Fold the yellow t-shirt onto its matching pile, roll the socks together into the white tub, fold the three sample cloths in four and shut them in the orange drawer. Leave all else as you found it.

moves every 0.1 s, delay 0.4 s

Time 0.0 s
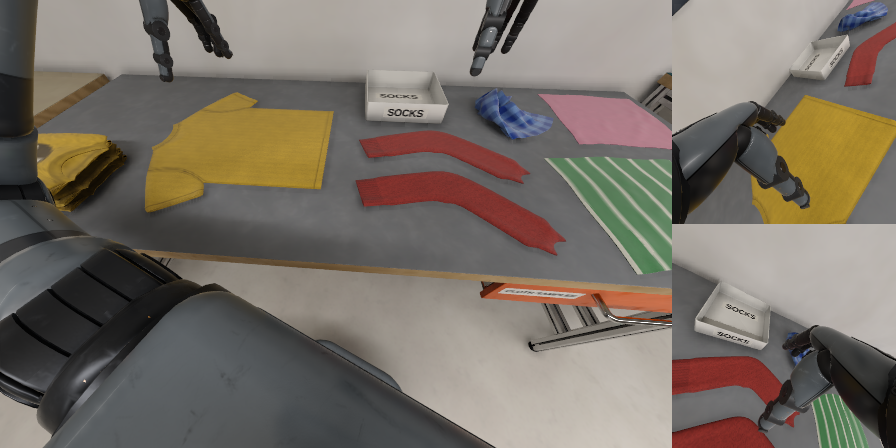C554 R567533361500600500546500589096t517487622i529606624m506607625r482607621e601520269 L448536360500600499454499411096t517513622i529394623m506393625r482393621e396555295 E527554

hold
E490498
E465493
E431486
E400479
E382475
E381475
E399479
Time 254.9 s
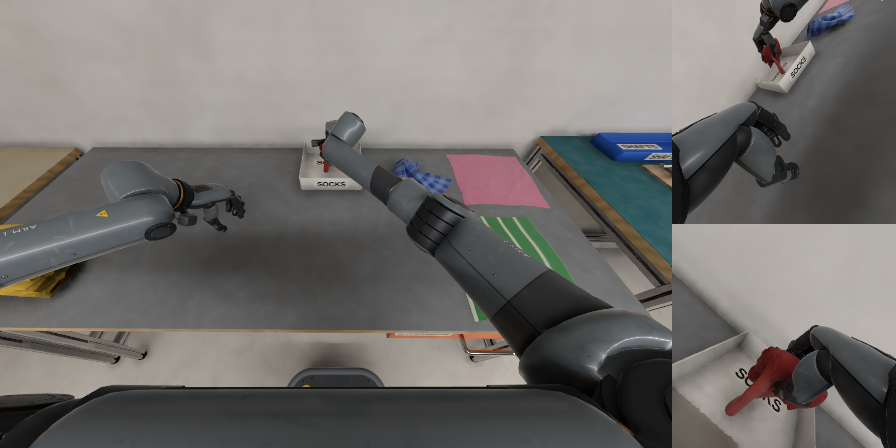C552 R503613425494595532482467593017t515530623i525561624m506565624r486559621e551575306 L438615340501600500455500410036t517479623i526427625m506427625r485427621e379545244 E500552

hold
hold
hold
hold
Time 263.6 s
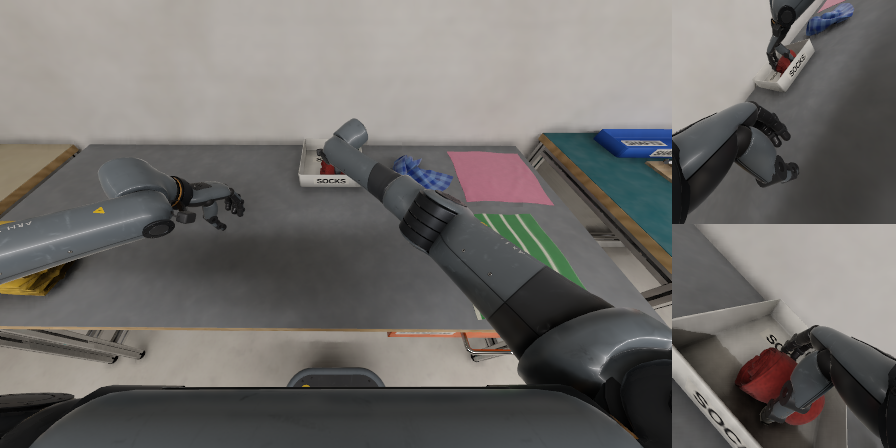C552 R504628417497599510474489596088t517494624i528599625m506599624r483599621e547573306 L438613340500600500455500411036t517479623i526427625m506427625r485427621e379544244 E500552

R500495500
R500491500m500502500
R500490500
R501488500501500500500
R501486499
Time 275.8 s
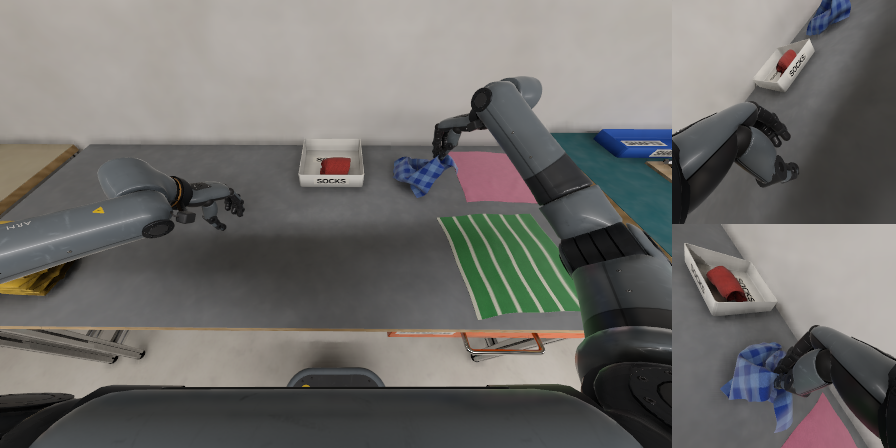C552 R584599394501600500453501588000t516537625i524551625m506551626r487548621e609574289 L438613340501600500455500411036t517479623i526427625m506427625r485427621e379544244 E500552

R478485485499510500500e502496500
R477487485500509500500
R477489486500508500500
R478491487499508500500
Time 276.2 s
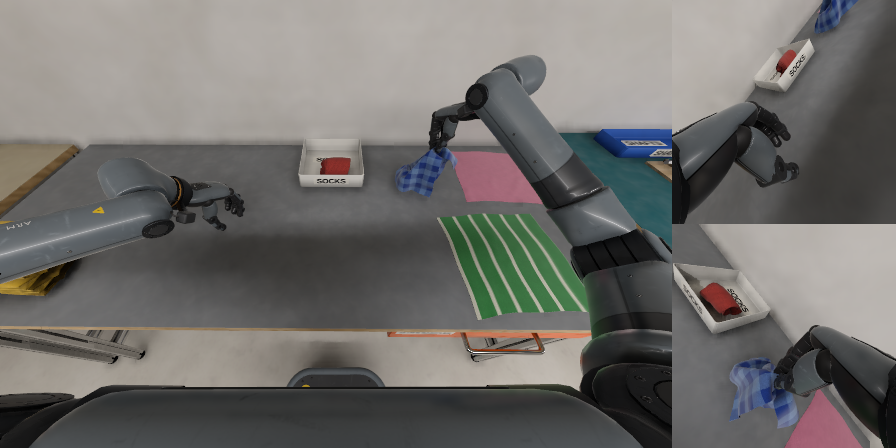C552 R576589388500600500466500594000t516537625i524551625m506551626r487548621e611574286 L438613340500600500455500411036t517479623i526427625m506427625r485427621e379544244 E500552

R480493488499508500500
R483496490500507500500
R490498494
hold
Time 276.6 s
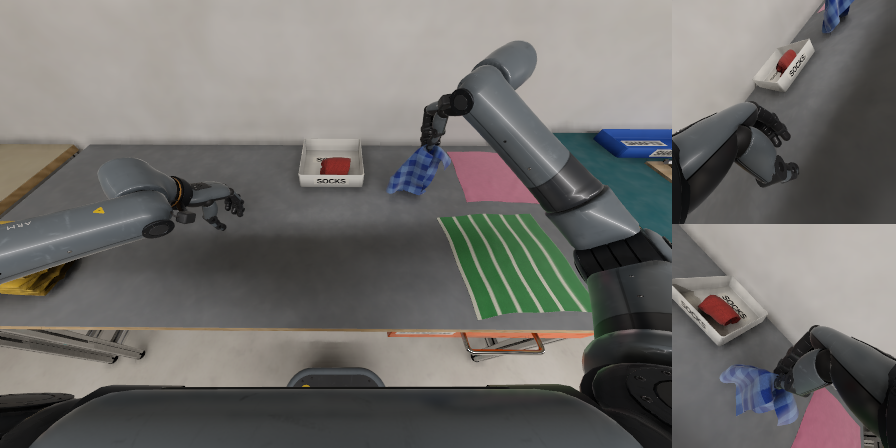C552 R566583382500600500480500598000t516537625i524551625m506551626r487548621e612573286 L438613340500600500455500411036t517479623i526427625m506427625r485427621e379544244 E500552

hold
hold
hold
hold
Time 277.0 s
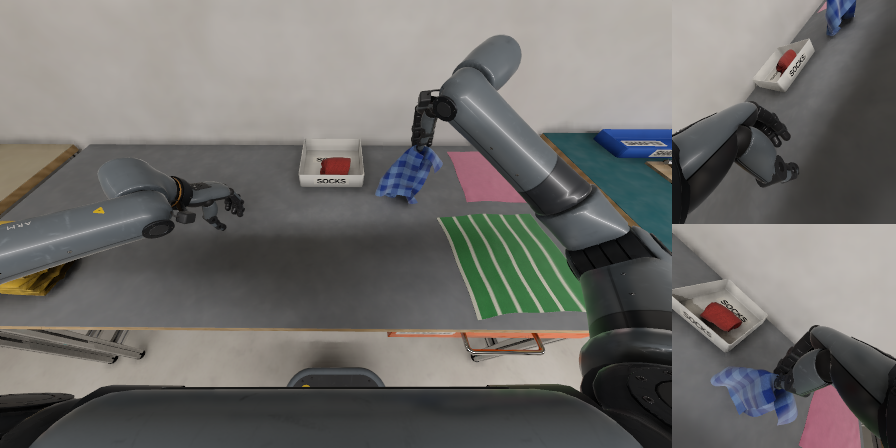C552 R559581378500600500489500599000t516537625i524551625m506551626r487548621e610573288 L438613340501600500455500411036t517479623i526427625m506427625r485427621e380544244 E500552

R500498500 L500498500
R500492500e500492500 L500492500e500494500
R500485500e500484500 L500485500e500486500
R500478499e500479500 L500479499e500479500
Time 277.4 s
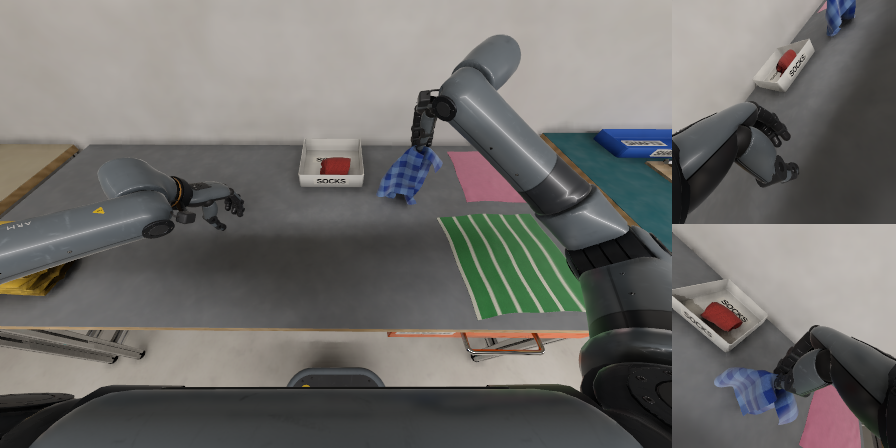C552 R559581377500600500489500599000t516537625i524551625m506551626r487548621e610573288 L438613340500600500455500411036t517479623i526427625m506427625r485427621e379544244 E500552

R500474499e500477501 L500474499e500474500
R500474499e500476501 L500474500e500475500
R501476500e500477501 L500476500e500477500
R500479500e500479500 L500478500e500479500
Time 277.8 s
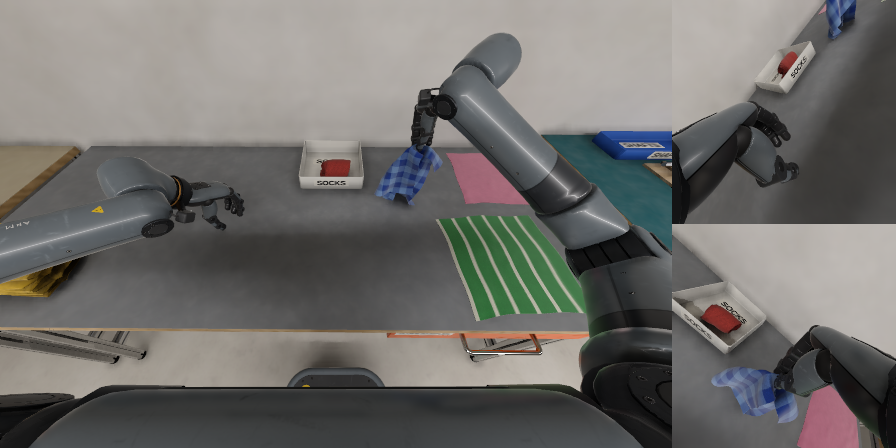C552 R559580378500600500489500599000t516537625i524551625m506551626r487548621e610573288 L438613340500600500455500411036t517479623i526427625m506427625r485427621e379544244 E500552

R500479500e500479500 L500479500e500479501
R500479500e500478500 L500479500e500479501
R500478500e500478500 L500478500e500478500
R500478500e500478500 L500478500e500478500
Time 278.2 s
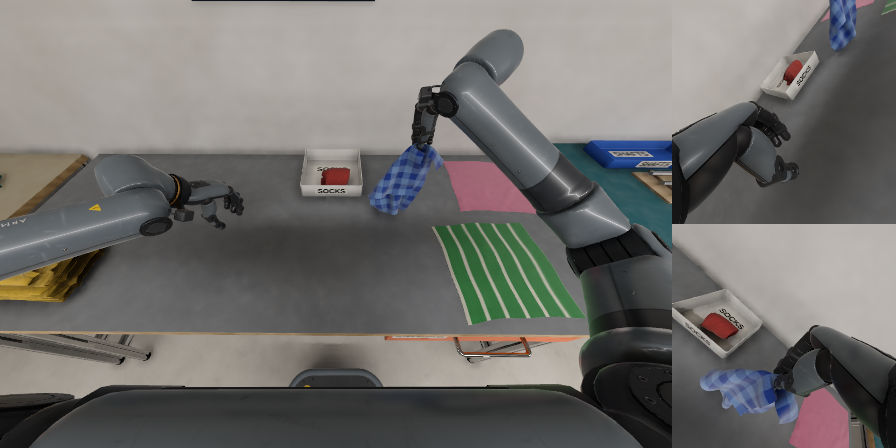C552 R559579377500600500489500599000t516537625i524551625m506551626r487548621e610573288 L438612340500600500455500411036t517479623i526427625m506427625r485427621e379543244 E500552

R500480500e500479500 L500480500e500480500
R500485500e500482498 L500486500e499485501
R500493500e500490499 L500493500
hold
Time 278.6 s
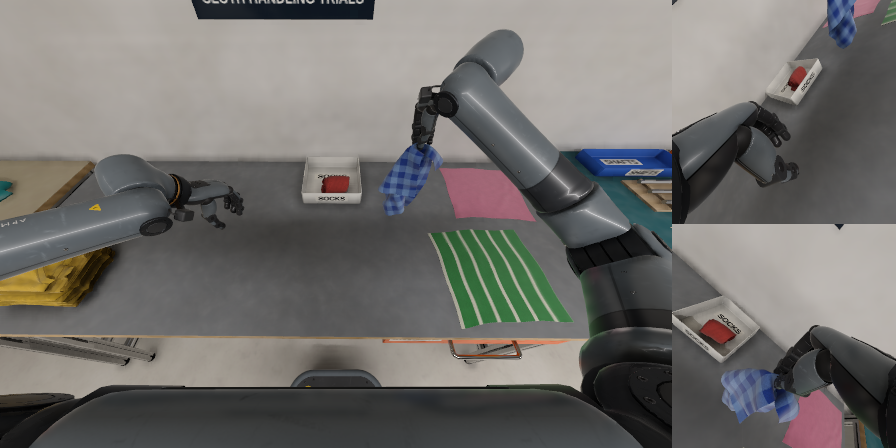C552 R559579377500600500489500599000t516537625i524551625m506551626r487548621e610573288 L438612340500600500455500410036t517479623i526427625m506427625r485427621e379543244 E500552

hold
hold
hold
hold
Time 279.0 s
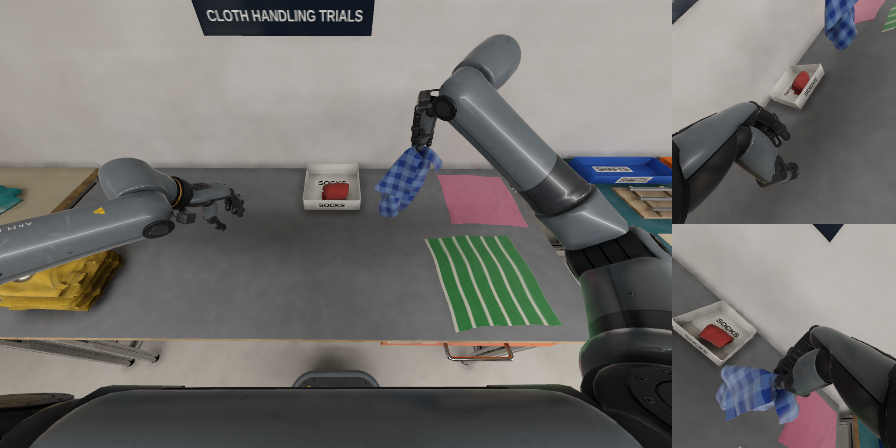C552 R559581378500600500489500599000t516537625i524551625m506551626r487548621e610574288 L438614340500600500455500411036t517479623i526427625m506427625r485427621e379544244 E500552

hold
hold
hold
hold
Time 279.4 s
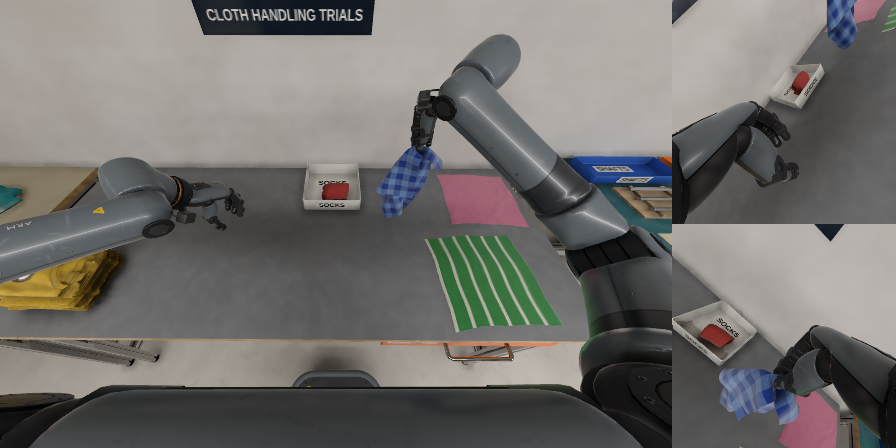C552 R559581377500600500489500599000t516537625i524551625m506551626r487548621e610573288 L438613340500600500455500410036t517479623i526427625m506427625r485427621e379544244 E500552

hold
hold
hold
hold
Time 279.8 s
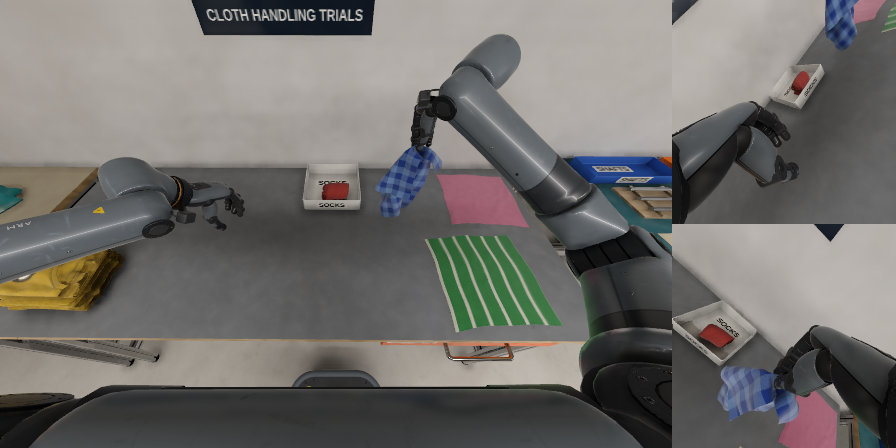C552 R559581378500600500489500599000t516537625i524551625m506551626r487548621e610573288 L438613340500600500455500411036t517479623i526427625m506427625r485427621e379544244 E500552

hold
hold
hold
hold
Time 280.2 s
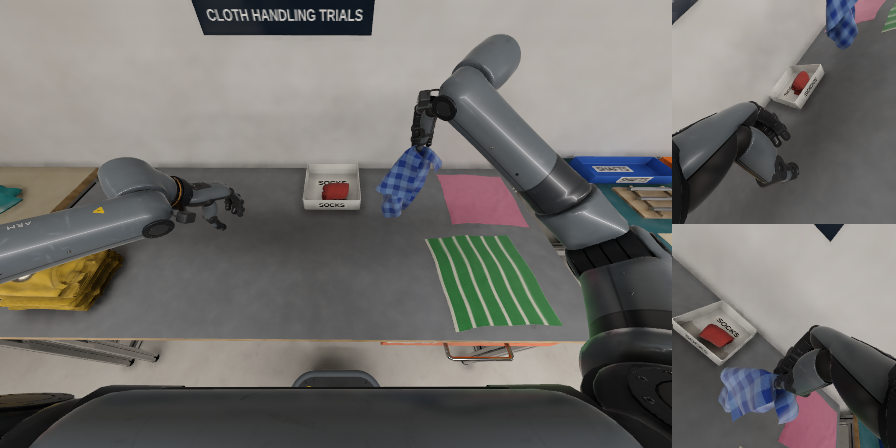C552 R559581378500600500489500599000t516537625i524551625m506551626r487548621e610573288 L438613340500600500455500411036t517479623i526427625m506427625r485427621e379544244 E500552

hold
hold
hold
hold
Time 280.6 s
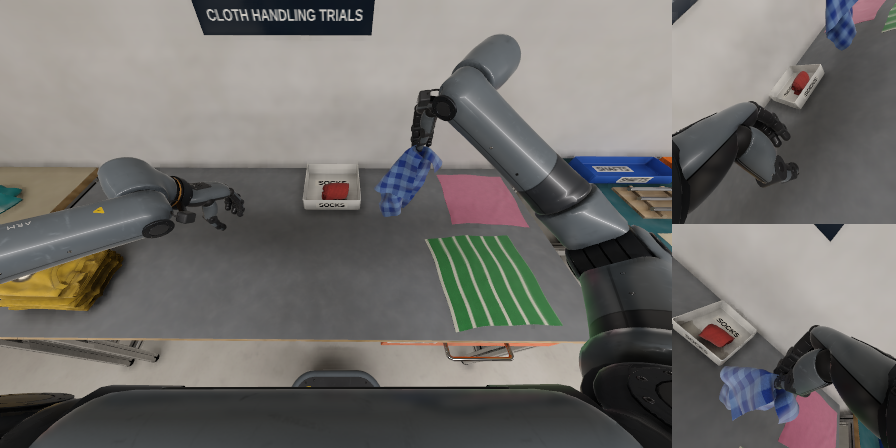C552 R559581378500600500489500599000t516537625i524551625m506551626r487548621e610573288 L438613340500600500455500411036t517479623i526427625m506427625r485427621e379544244 E500552

hold
hold
hold
hold
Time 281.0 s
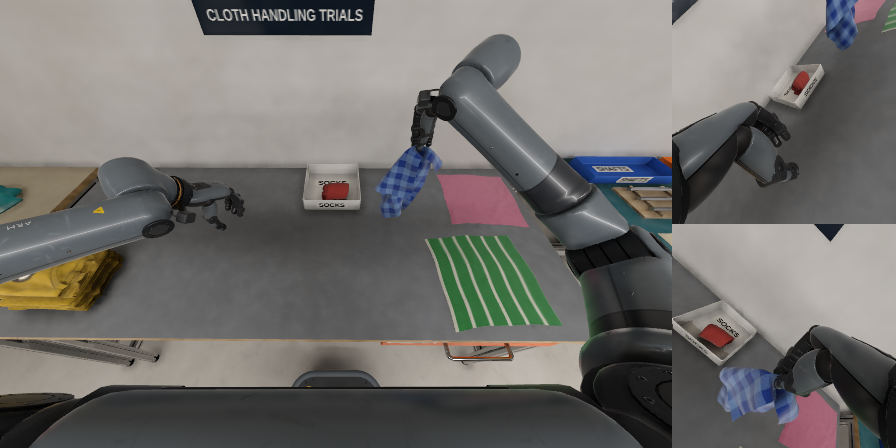C552 R559581378500600500489500599000t516537625i524551625m506551626r487548621e610573288 L438613340500600500455500411036t517479623i526427625m506427625r485427621e379544244 E500552

hold
hold
hold
R496500499500502500500 L502500500500497498500t500503500i500497500m500497500r500497500
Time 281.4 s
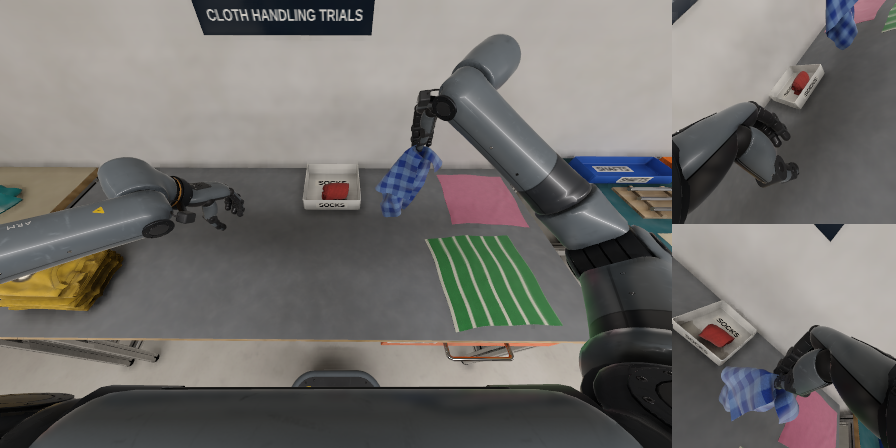C552 R559581378500600500489500599000t516537625i524551625m506551626r487548621e610573288 L438613340500600500455500411036t517479623i526427625m506427625r485427621e379544244 E500552

R492500498500503500500 L504499500500494496500t500509500i501492500m500491500r499491500
R489500498500504500500 L505499500500493495500t500509500i501491500m500491500
R487499498500505500500 L506500500500493495500
R486499498500505500500 L506500501500492494500
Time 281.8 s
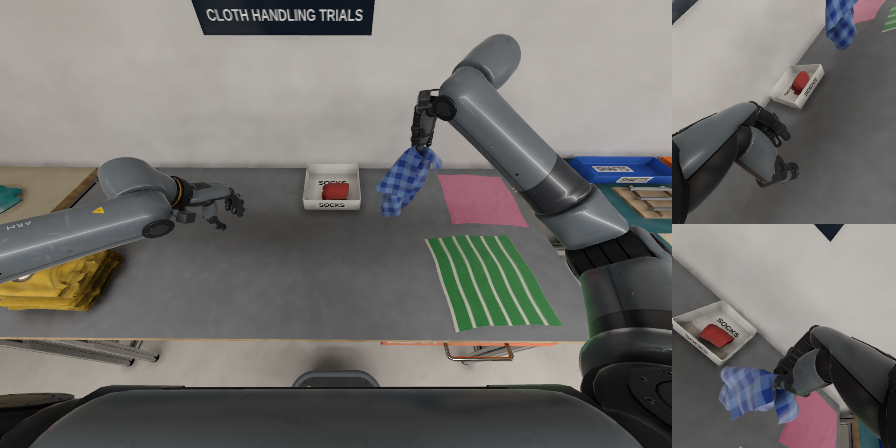C552 R559581377500600500489500599000t516537625i524551625m506551626r487548621e610573288 L438613340501600500456500410036t517480623i526427625m506427625r485426621e379544244 E500552

R485500498500505500500 L507499501500491493500
R484501498500505500500 L508500501500490493500
R484500498500506499500 L508500501501490493500
R482500497500506500500 L508499500502489492500
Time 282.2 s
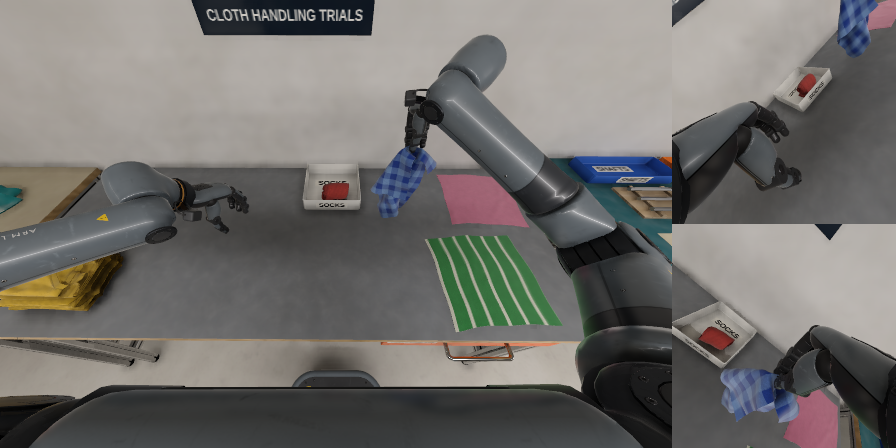C552 R554581377500600499496501600000t515537625i524551625m506551626r487548621e608574290 L441613340508600500466503406054t517488623i527418625m506418625r484418621e379546244 E500552

R482501497500506500500 L509500500502489492500
R481500497500507500500t507540479 L510501500502489492500
R480500497500507500500 L510500500503489491500
R480501497500507500500 L510500500503488491500
